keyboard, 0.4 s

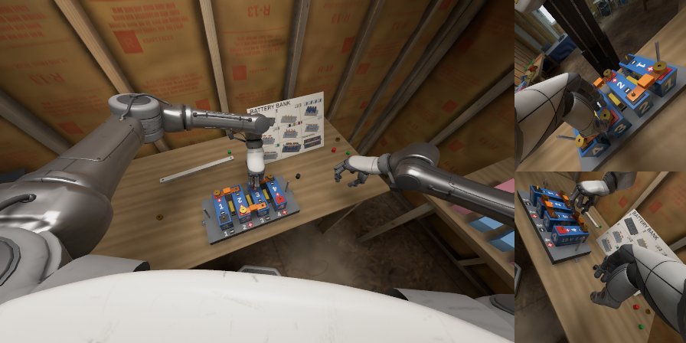R 338 568 347, 0 100 1, -78 -1 63, 29, tips 15 28 134, 26 73 135, 7 73 135, -11 44 71. L -19 618 388, 0 100 0, -14 0 99, 26, tips 15 -30 134, 26 -72 135, 7 -72 135, -11 -43 69. Base. Head 5 55. Camera 761, 0 82 57, 100 0 0

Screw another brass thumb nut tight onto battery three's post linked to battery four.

R> x1 L> q45 thumb 0 1 1 ring 0 0 1
